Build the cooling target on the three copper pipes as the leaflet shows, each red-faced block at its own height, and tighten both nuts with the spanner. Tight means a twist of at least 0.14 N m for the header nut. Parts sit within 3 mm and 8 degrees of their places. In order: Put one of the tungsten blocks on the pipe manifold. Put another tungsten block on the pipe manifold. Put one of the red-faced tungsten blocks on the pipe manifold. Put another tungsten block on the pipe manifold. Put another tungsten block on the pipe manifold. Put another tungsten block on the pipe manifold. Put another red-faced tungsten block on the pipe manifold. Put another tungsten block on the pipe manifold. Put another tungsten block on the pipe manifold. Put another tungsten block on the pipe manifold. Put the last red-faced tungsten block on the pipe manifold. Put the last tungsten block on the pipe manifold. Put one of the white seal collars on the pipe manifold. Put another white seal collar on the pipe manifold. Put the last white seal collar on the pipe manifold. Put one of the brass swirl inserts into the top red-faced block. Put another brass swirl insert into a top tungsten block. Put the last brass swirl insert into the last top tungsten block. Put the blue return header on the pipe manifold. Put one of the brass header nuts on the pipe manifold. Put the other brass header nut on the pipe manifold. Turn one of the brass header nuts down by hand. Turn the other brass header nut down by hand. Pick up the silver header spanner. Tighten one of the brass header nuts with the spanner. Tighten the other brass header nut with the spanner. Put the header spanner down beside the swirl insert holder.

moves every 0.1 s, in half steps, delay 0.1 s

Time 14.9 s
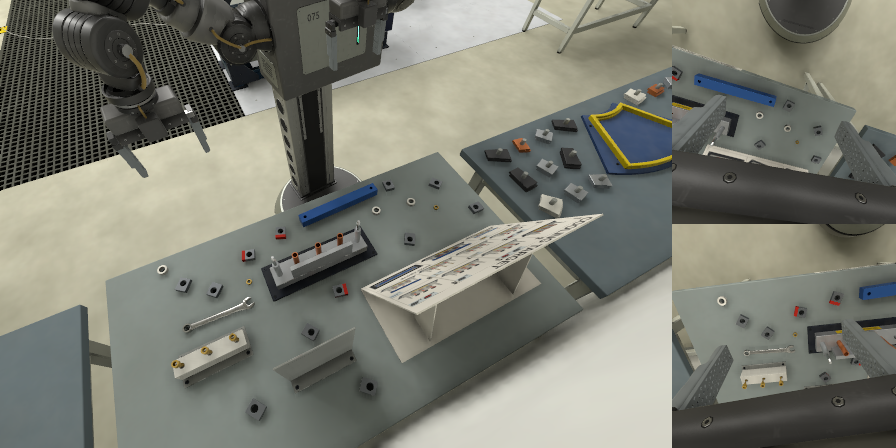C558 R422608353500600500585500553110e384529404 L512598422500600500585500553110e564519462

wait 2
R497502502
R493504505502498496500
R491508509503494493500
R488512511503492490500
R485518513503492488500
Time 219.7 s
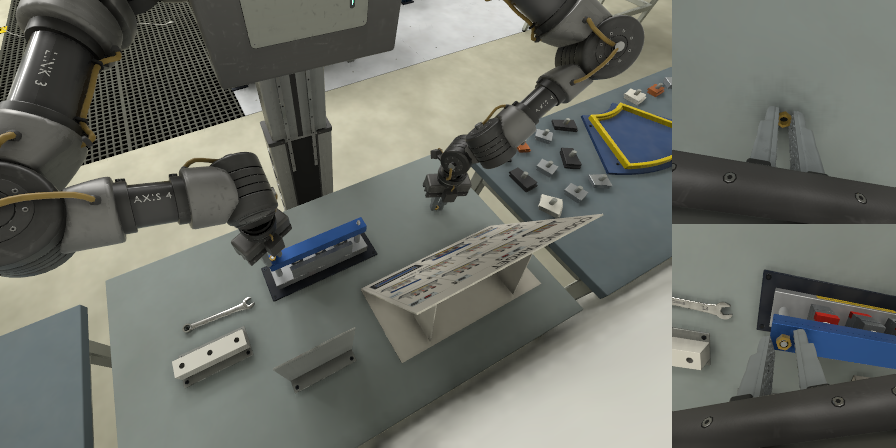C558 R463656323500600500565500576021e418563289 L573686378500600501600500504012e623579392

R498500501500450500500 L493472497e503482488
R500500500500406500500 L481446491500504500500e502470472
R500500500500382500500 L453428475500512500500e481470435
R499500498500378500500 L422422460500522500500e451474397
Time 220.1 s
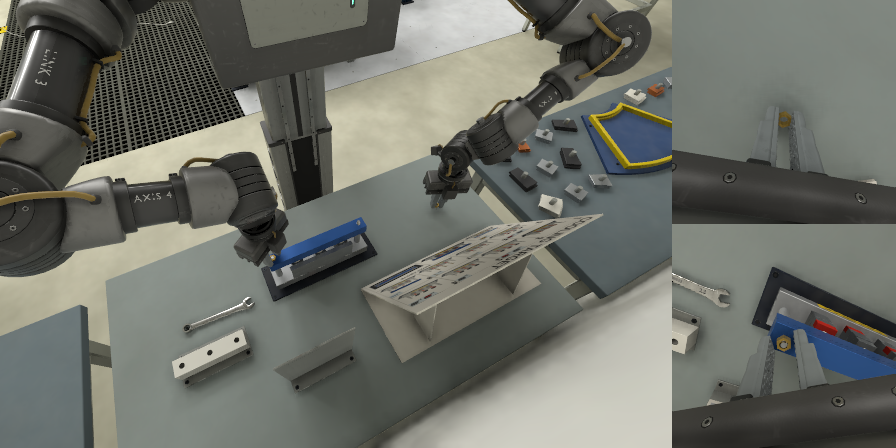C558 R463656323500600500538500593021e418563289 L572680377500600500600500503012e623576390

R499500498500376500500 L400424449502530499500e424474370
R498500497500376500500 L389428444502538499500e401470362
R499500498500376500500 L385434442502542499500e386466368
R500500500500376500500 L386438444500544500500e383462384
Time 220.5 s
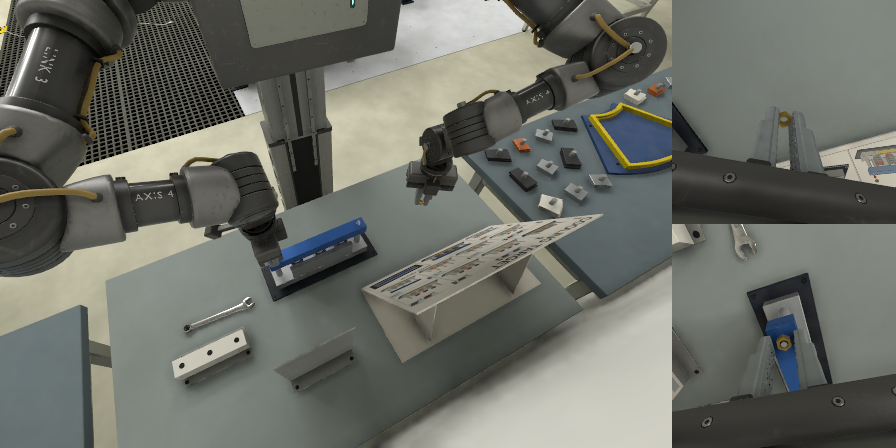C558 R463656323500600500454500589021e420561289 L554665368500600500599500483012e610570367

R501498502500376500500 L386442444500542500500e372438390
R501498502500376500500 L386446444500540500500e368430405
R500498500500376500500 L385452442500534500500
R499500498500376500500e502490496 L388466447500528500500
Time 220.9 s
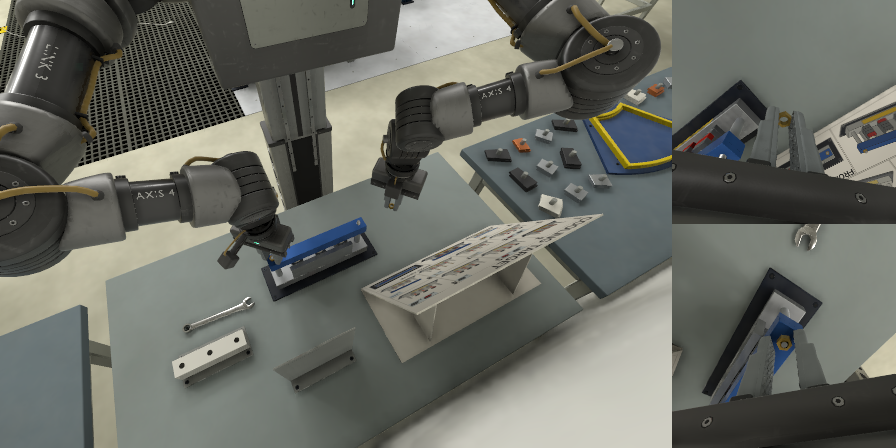C558 R463655323500600500402500522021e421560288 L531653356500600500589500455012e584559344

R502500499500376500500 L418494460500518500500
R503500500500376500500 L451518476
R504500502500376500500e506492498 L480520490500502503500
R504500502500376500500
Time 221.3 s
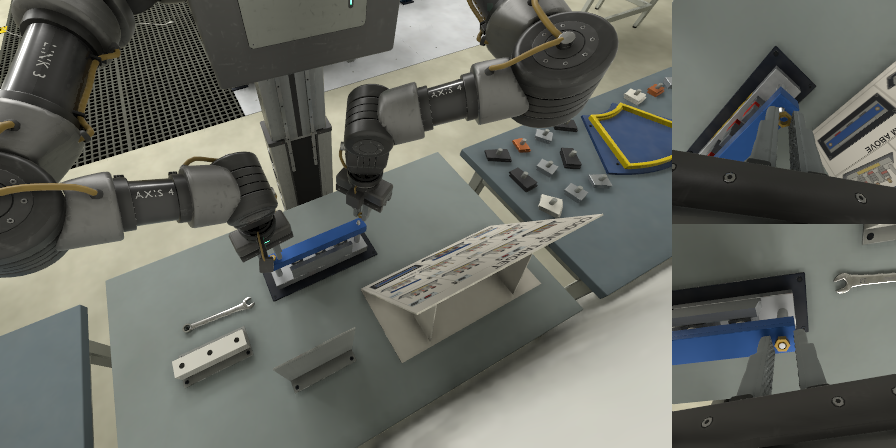C558 R463656323500600500427500431021e422558288 L513652347501600501582500443012e566558337

R501498502500376500500
R498500501500376500500
R498500501500376500500e506492498
R500500500500376500500
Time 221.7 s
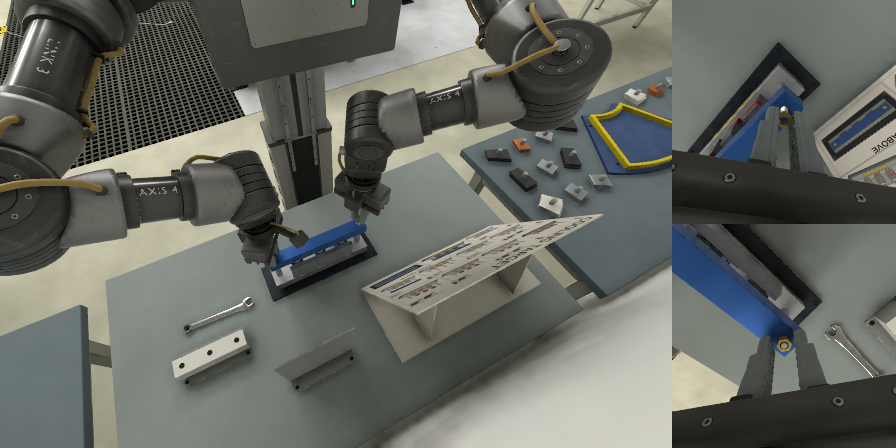C558 R463656323500600500495500400021e423557288 L513652347500600500582501443012e567558337

R501498502500376500500
R501500502500378500500e504492499
R500500500500376500500
R499500498500384500500
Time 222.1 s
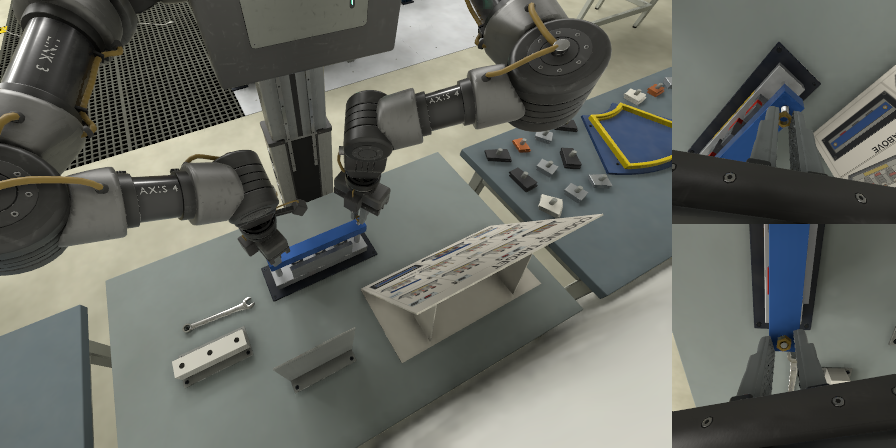C558 R463656323500600500580500440021e424555287 L513652347500600500582501443012e567558337

R498500501501426502500
R498500501501470502500
hold
hold
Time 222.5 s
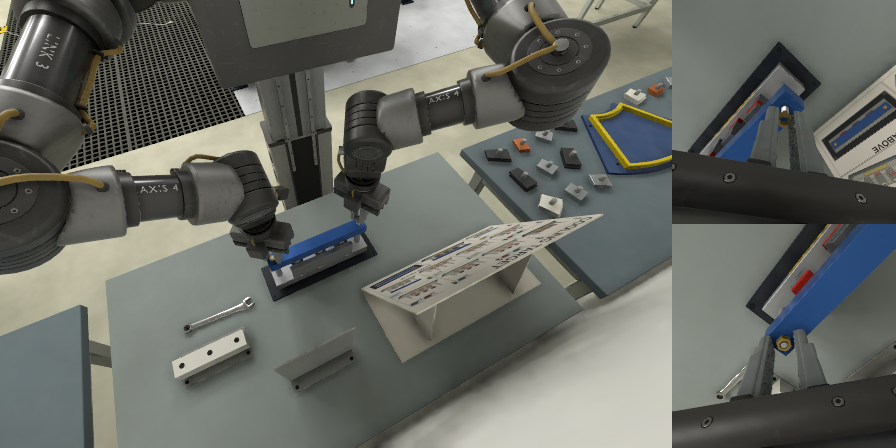C558 R463656323500600500598500481021e424555287 L512652347500600500582500443012e567558337

L500502500
hold
L500504500
L500506500
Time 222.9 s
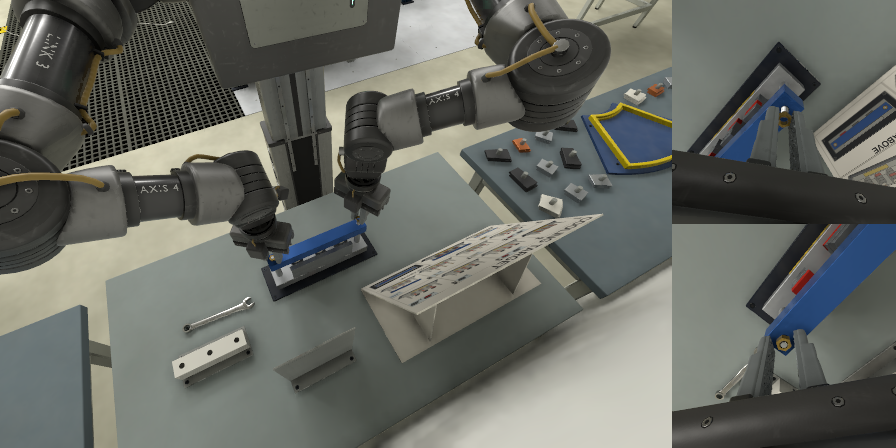C558 R463656323500600500598500481021e424555287 L513652347500600500582500443012e567558338

L500510500
L500512500
L500512500
L500512500
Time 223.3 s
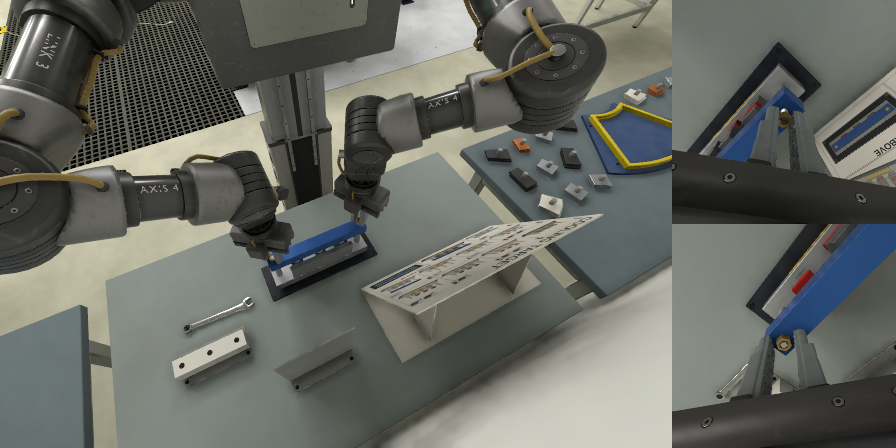C558 R463656323500600500598500480021e424555287 L513654347500600500582500443012e567560338

L501510502
hold
L500500500
hold
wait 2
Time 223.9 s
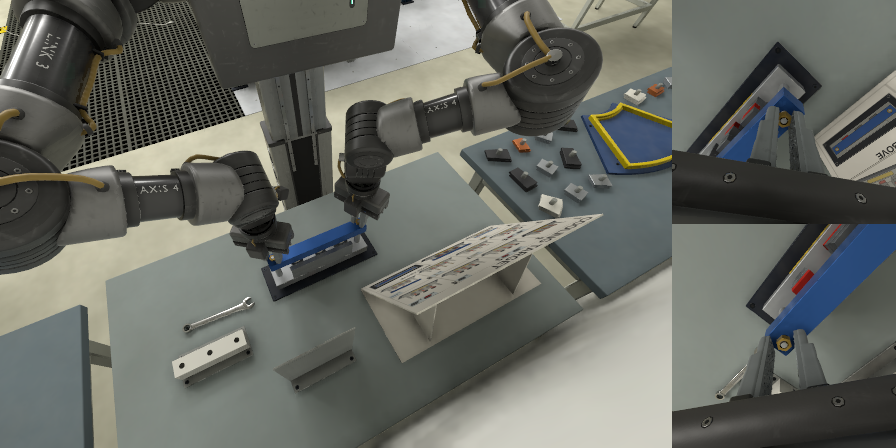C558 R463656323500600500598500480021e424555287 L513655347500600500582500443012e567561338

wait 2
L500500503500546500500
L500500503500592500500
L501500502500614500500
L500500500500616500500e487476492
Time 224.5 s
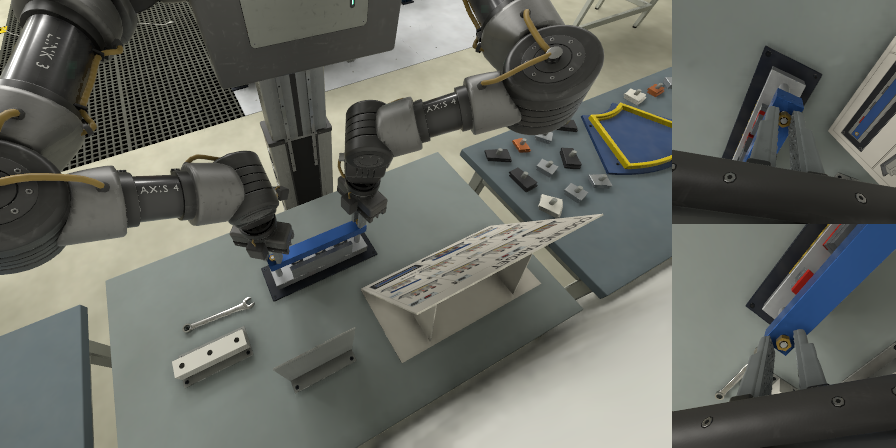C558 R463656323500600500598500480021e424555287 L513655347500600500553500415012e566560338

L500500500500616500500
L500500500500616500500
L500500500500616500500
L500500500500616500500e485476493
